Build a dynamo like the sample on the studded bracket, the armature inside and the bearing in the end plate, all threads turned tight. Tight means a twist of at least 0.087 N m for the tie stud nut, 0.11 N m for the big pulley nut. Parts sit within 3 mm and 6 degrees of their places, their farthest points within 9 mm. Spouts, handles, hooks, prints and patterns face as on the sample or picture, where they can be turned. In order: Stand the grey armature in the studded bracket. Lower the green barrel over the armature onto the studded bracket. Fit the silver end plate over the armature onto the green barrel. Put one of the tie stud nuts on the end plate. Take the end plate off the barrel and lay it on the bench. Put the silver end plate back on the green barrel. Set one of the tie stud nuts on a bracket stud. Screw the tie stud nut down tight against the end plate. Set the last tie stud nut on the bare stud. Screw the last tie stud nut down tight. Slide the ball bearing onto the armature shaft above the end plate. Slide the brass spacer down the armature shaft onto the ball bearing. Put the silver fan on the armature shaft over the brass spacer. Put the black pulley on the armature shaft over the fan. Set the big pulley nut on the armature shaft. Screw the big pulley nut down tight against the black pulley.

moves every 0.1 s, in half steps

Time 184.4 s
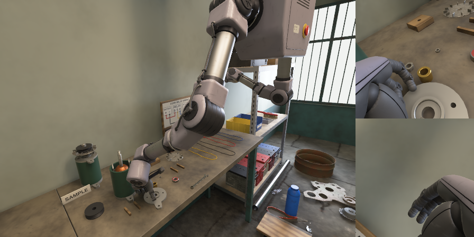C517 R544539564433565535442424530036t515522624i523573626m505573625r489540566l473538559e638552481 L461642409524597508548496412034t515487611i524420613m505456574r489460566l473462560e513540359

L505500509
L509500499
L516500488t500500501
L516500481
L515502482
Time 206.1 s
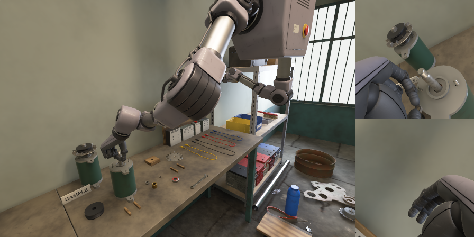C517 R544539564433565535442424530036t515522624i523573626m505573625r489540566l473538559e638552481 L430597406503600497586496450000t515464608i522445610m505455565r488458557l472461552e504521340

L428522525507544503500
L448522522505536504500
L468518517502524503500
L485510509501512502500
hold
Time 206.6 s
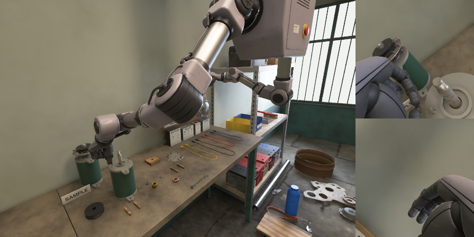C517 R544539564433565535442424530036t515522624i523573626m505573625r489540566l473538559e638552481 L418601411501600500570499429000t515464608i522445610m505455565r488458557l472461552e498526350

hold
hold
hold
hold
L504502502
L508506505
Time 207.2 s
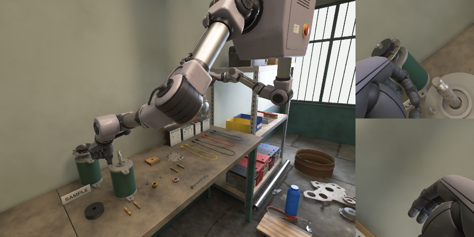C517 R544539564433565535442424530036t515522624i523573626m505573625r489540566l473538559e638552481 L418602411501600500570500428000t515464608i522445610m505455565r488458557l472461552e498526350

L510508505
L510508505
L508506505
hold
hold
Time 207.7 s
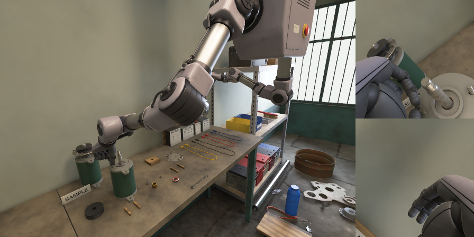C517 R544539564433565535442424530036t515522624i523573626m505573625r489540566l473538559e638552481 L420603412501600500570500428000t515464608i522445610m505455565r488458557l472461552e499528351

L500500500
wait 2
Li500504497
hold
L501502502
hold
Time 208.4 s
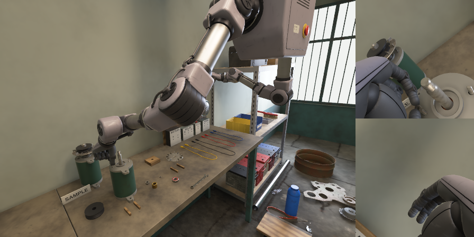C517 R544539564433565535442424530036t515522624i523573626m505573625r489540566l473538559e638552481 L420604412501600500570500428000t515465609i522445609m505455565r488458557l472461552e500528351

L501504502
hold
L500502500
L500502500
hold
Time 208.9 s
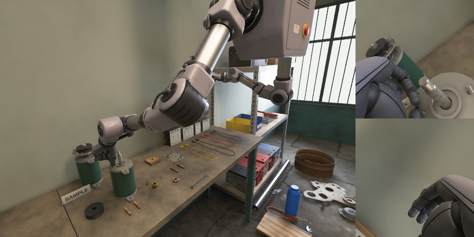C517 R544539564433565535442424530036t515522624i523573626m505573625r489540566l473538559e638552481 L420604412501600500570500428000t515465609i522445609m505455565r488458557l472461552e500529352

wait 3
L500502500
L499506498
L499508498500494500500
L500506500500482500500
L502506499500470500500
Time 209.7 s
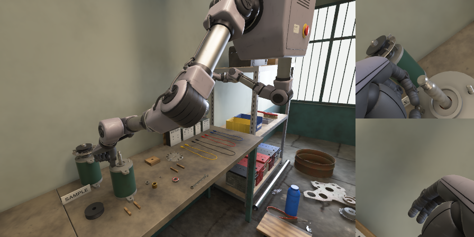C517 R544539564433565535442424530036t515522624i523573626m505573625r489540566l473538559e638552481 L420605412501600500573500432000t515465609i522446609m505455565r488458557l472461552e501530353

L502506499498460501500
L502506499498456501500
L502504499500454500500
L501506497500454500500
L500504500500464500500
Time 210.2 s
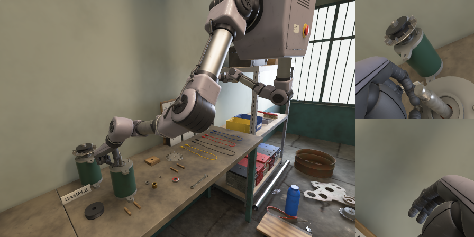C517 R544539564433565535442424530036t515522624i523573626m505573625r489540566l473538559e638552481 L420607412501600500593499464000t515465609i522446609m505455565r488458557l472461552e507536357

L500504500498474501500
L500502500500486500500
hold
L500502500500500500500t503496498i500503499
hold
hold
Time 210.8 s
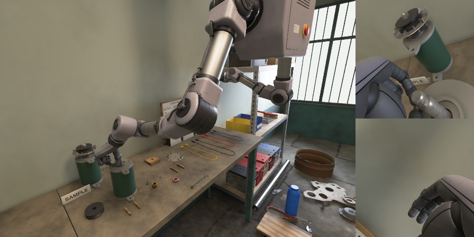C517 R544539564433565535442424530036t515522624i523573626m505573625r489540566l473538559e638552481 L420607412500600500597499476000t515465609i522446609m505455565r488458557l472461552e508538359

L501502502500526500500t503494497r500499500
L499502503500552500500t502493497i500505497m500500499r500499499
L499502503500570500500l500499499
L499502503502578499500t501493497m500500498
L499502503502582499500r500500499
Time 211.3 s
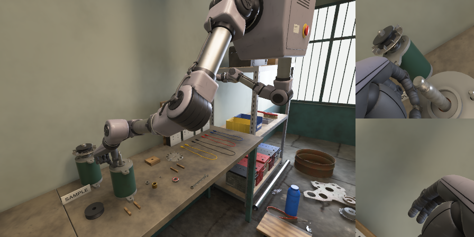C517 R543539564433565535442424530036t515522624i523573626m505573625r489540566l473538559e638552481 L420607412501600499577499437000t516465608i522445609m505455564r488457557l472460551e503532354

L501502502500584500500
L501502502500584500500
L501502502499578498500t501495498i499505498
L501500502502540499500t500498499i500502499
L502502499502496499500t500501500i500499500
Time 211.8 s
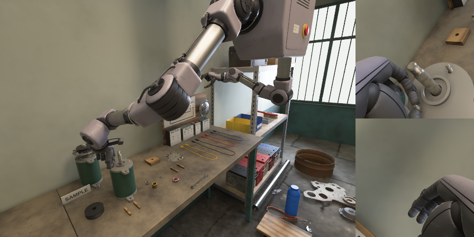C517 R543539564433565535443424530036t515522624i523573626m505573625r489540566l473538559e638552481 L420607413500600500526500403000t516465608i522446609m505455563r488457556l472460551e491526358

L502502496499454498500
L502502496497428499500t500502500i500499500
L501502497500424500500t500502500i500499500
L500500500501450502500t500502500i500498500
L500500500501478502500t500501500
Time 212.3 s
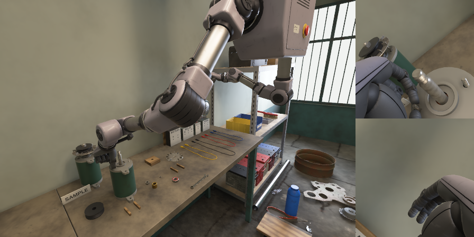C517 R544539564433565535442424530036t515522624i523573626m505573625r489540566l473538559e638552481 L420607412501600500568499426002t516467608i522443609m505455563r488457556l472460551e500530354

Li500498500m500501502r500501502l500501502
L500500500i500498500m500501506r500501505l500501504
L498498501500496500500m500500507r500503506l500501504
L499500498500468500500m500500506r500502506l500501505
L501500497498436501500m500500506r500501505l500501504
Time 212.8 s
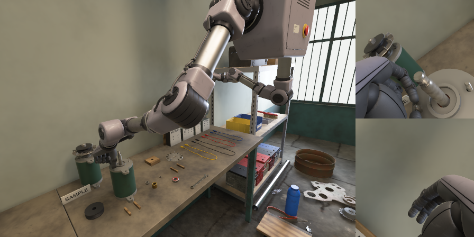C517 R543539564432565535443424530036t515522624i523573626m505573625r489540566l473538559e638552481 L420607412501600500575499434004t516467608i522440609m505456570r489460562l473461556e502531354

L504502500498422501500t500498501i500501501r500500504l500501504
L503500501499436503500t500495501i500504501m500500503
L500498500501458502500t500495500i500505500
L500498500501484502500t500501500i500505500
L498500501499504503500i499505500
